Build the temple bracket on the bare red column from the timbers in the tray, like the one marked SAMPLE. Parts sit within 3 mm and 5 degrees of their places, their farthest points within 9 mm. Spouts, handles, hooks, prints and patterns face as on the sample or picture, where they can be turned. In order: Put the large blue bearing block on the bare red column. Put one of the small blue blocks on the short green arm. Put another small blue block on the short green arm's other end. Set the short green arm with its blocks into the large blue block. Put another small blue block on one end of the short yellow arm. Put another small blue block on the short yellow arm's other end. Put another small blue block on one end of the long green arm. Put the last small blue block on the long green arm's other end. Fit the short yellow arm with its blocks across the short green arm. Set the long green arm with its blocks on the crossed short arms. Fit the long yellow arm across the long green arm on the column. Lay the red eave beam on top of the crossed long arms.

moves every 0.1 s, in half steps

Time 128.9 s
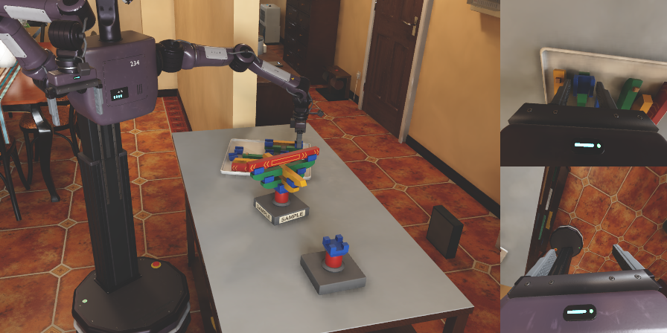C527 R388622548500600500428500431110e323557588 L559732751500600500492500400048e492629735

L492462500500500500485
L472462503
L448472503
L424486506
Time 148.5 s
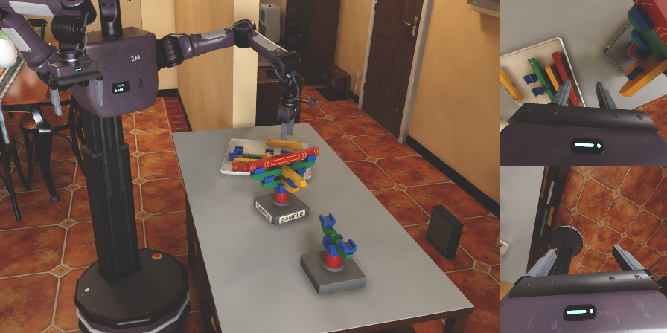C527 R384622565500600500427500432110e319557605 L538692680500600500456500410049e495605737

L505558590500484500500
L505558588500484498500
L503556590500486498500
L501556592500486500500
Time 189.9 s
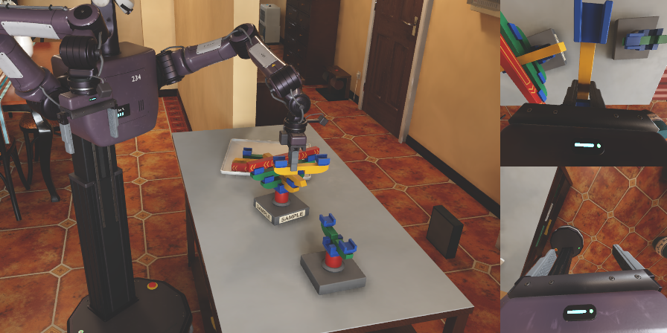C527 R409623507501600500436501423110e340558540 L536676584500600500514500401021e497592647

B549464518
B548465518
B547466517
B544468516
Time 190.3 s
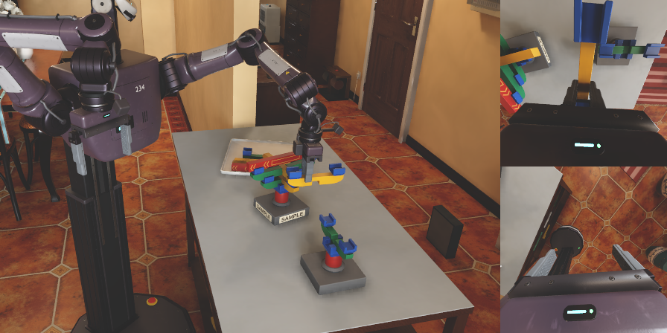C527 R423623483501600500440501420110e352558512 L545676567500600500520500402021e503592628

B542469515
B539471515
B536474514
B533477512
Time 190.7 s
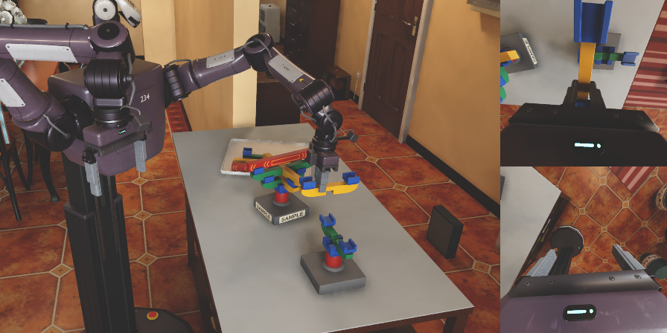C527 R435623464501600501444501417110e363558490 L553676554500600500524500403021e508592613

B529479510
B523482509
B518486507
B514490505
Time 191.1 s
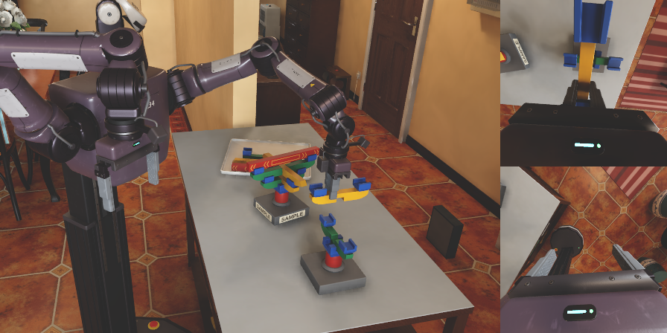C527 R443623452500600501446501416110e370558476 L559676545500600500527500404021e512592604

B509494503
hold
hold
hold
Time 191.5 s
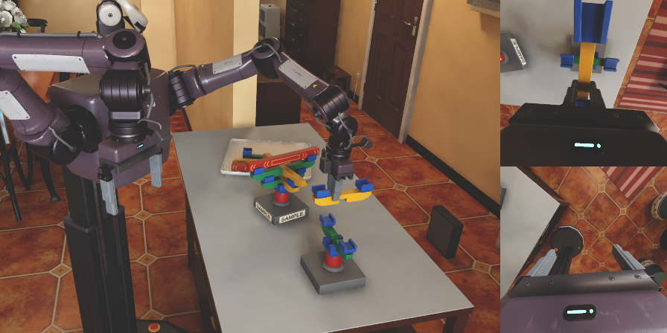C527 R445623451501600501447501415110e371558473 L560676544500600500527500404021e513592602

hold
hold
hold
L499514498
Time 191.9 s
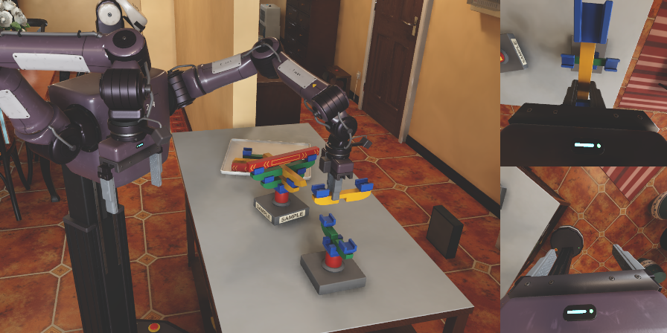C527 R445623451501600500447501415110e372558473 L560676544500600500527500404021e513592601

L497530497
L494556492
L495574488
L495580488
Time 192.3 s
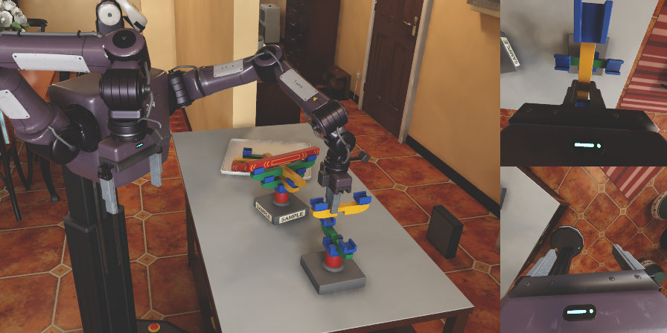C527 R445623451501600500447501415110e372558473 L560688542500600500527500404021e515598599

L497572489498500499500
L497554491
L497534495
L496518499
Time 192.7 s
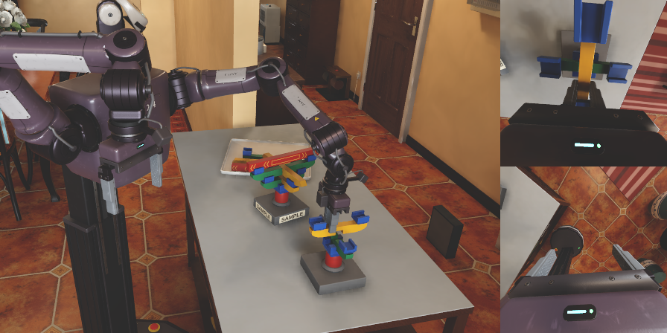C527 R445623451501600500447501415110e372558473 L560701539500600500527500404021e517605596

L496510499
hold
L498502501
hold
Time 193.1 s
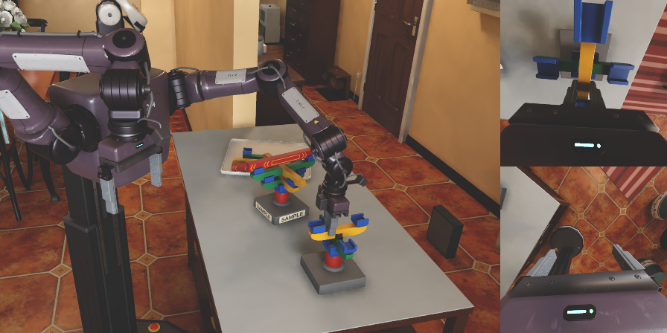C527 R445623451501600500447501415110e372558473 L559703539500600500527499404021e517606596

hold
hold
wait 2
L497496503
hold
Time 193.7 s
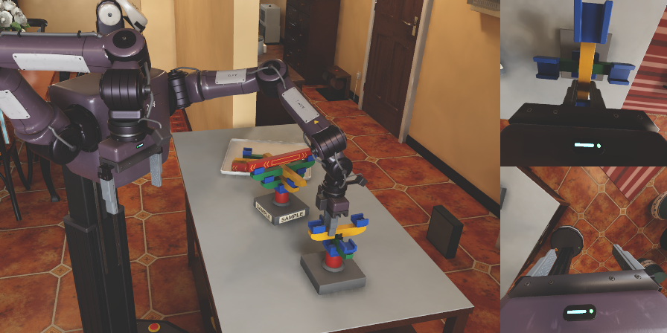C527 R445623451501600500447501415110e372558473 L559703539500600500527500404021e517606596

hold
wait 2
L498500501499500502500
L498504499
L498508501
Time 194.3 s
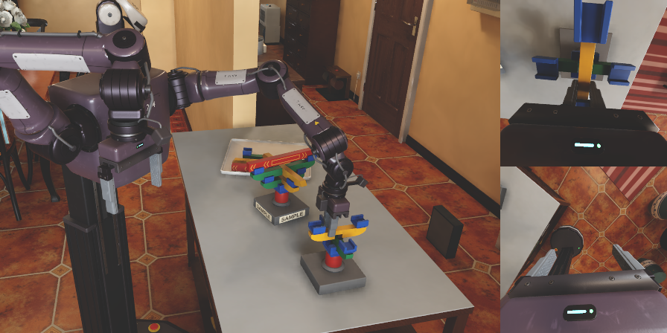C527 R445623451501600500447501415110e372558473 L559704539499600499527500404021e517607596

L498508501
L499508504
L497508503
L497512503
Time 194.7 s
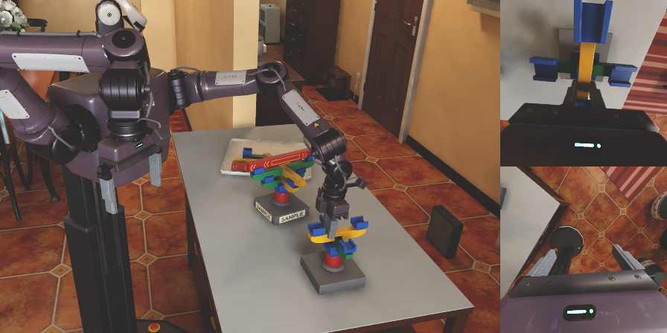C527 R445623451501600500447501415110e372558473 L559705539500600499527499404021e517607596

L497514503
L498516501
L497514503
L497514503499500502500
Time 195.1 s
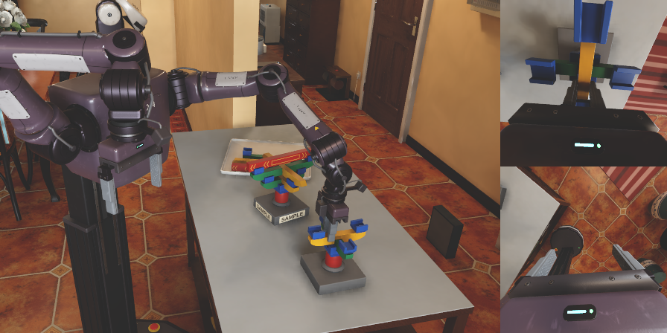C527 R445623451501600500447501415110e372558473 L559707539500600499527499404021e517609595

L497514503499500504500
L497518503498500508500
L497522503499500510500
L497526503
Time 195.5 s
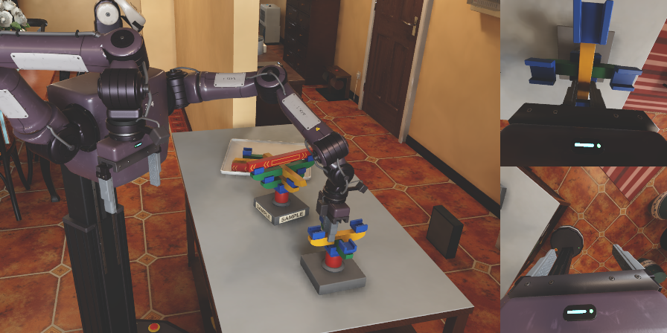C527 R444622451501600500447501415110e372558473 L559708539496600498528499404021e517610594

L502500501500500500500
L500490500499500502500
hold
hold
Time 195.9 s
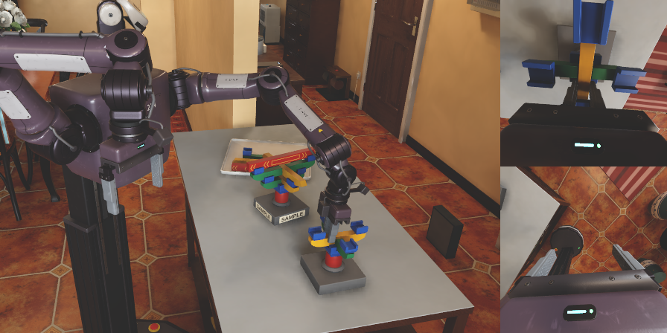C527 R445623451500600500447501415110e372558473 L560708539495600498528500404021e517610594

hold
hold
hold
hold
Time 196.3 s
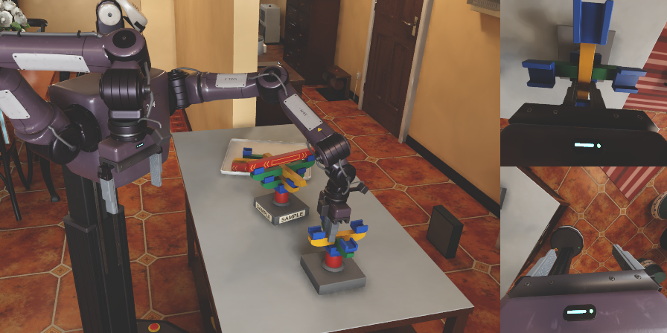C527 R445623451501600500447501415110e372558473 L560708539495600498528500404021e517610594

L497498503499500502500
L496498505
L496500507
L496504505
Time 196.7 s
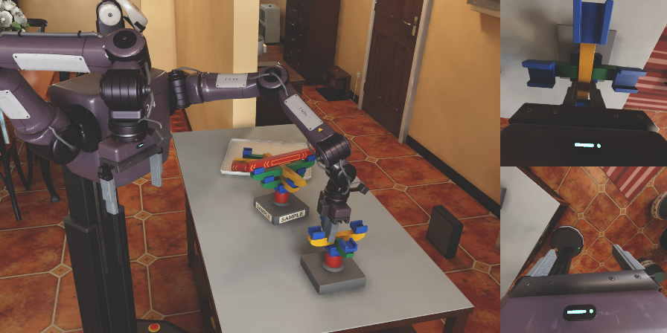C527 R445623451501600500447501415110e372558473 L559708539494600498528499404021e517610595

L497508503
L497510503
L497510503
L497512503
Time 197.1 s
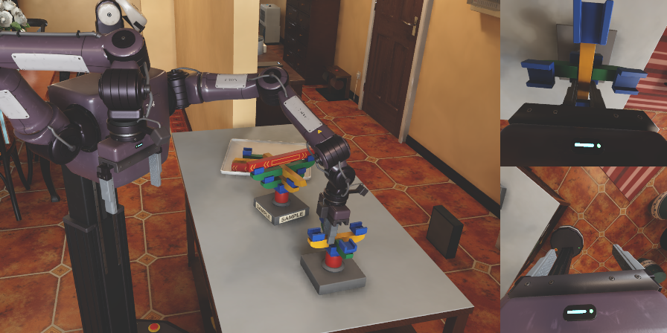C527 R444623451501600500447501415110e372558473 L559710539495600498528499404021e517611594

L497514503
L497516503e500522492
Le502524494
L498514506
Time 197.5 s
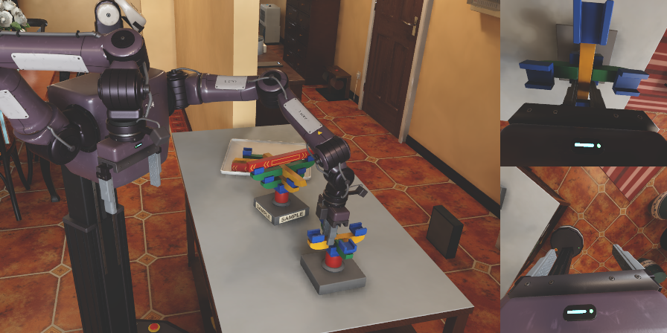C527 R444622451501600500447501415110e372558474 L559711539495600498528499404021e517614594

L498512506
hold
L498512506499500502512
L499508504
L498502501
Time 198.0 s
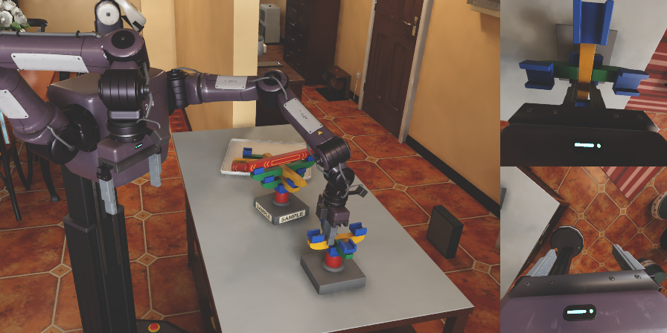C527 R444623451501600500447501415110e372558473 L559711539495600498528499404021e518614594

L498500501
L498496501
hold
hold
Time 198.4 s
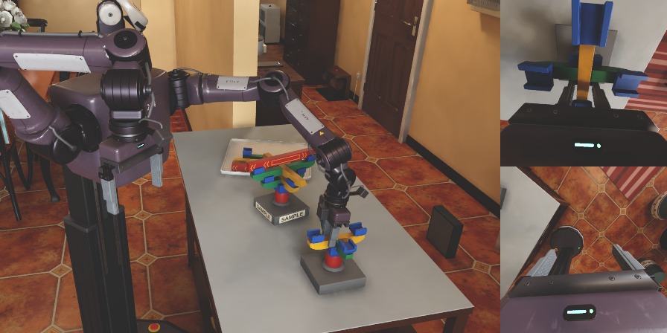C527 R445623451500600500447501415110e372558474 L559711539494600498528500404033e518614594

hold
hold
hold
hold
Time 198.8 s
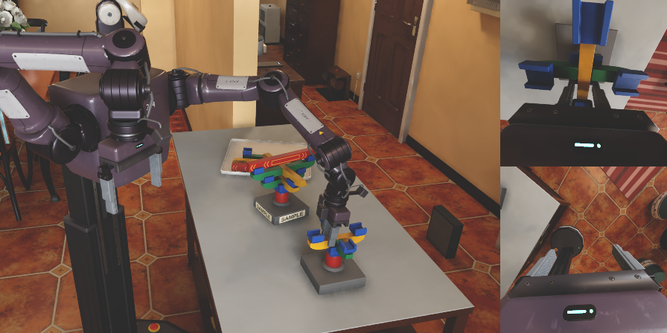C527 R445623451501600500447501415110e372558473 L559711539494600498528499404033e518614594

L497476503
L498452508
L501438523
L507440546501502498500
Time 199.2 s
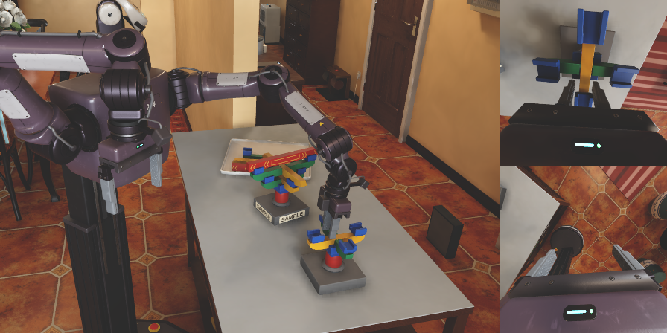C527 R445623451501600500447501415110e371558473 L560702541495600498528499404033e518609598

L515452576501504498500
L518468598500506500500
L520480606499506502500
L521488609500506500500e493488563
